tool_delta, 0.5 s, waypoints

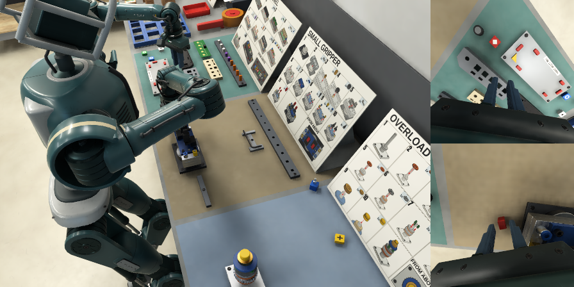R -194 899 1034, 0 100 0, 58 0 -81, 30. L -203 828 1329, 0 100 0, -73 0 68, 20. Base. Camera 938, -5 69 72, 100 7 0

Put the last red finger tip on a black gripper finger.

R500499521500500500500 L500500500 B500500500
